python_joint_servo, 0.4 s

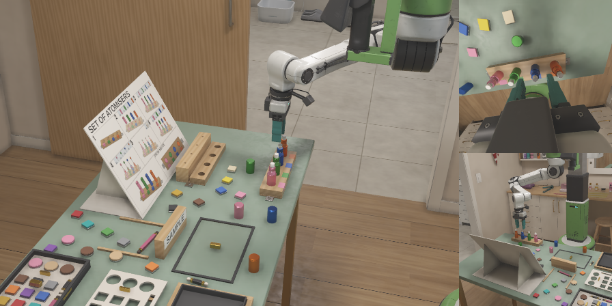R joints 80 76 -110 135 66 -86 54, 683 -121 931, 0 0 -100, 6 -100 0, 46. Torso joints 494. Base. Camera 308 1515 1804, 27 -83 -49, -95 -32 2
arm.servo_j([1.402, 1.332, -1.928, 2.356, 1.146, -1.495, 0.950])
arm.gripper.move(0.046)
torso.move(0.494)
base.move(0.000, 0.000, 0.000)

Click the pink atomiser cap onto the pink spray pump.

arm.servo_j([1.167, 1.234, -1.929, 2.359, 1.081, -1.570, 1.190])
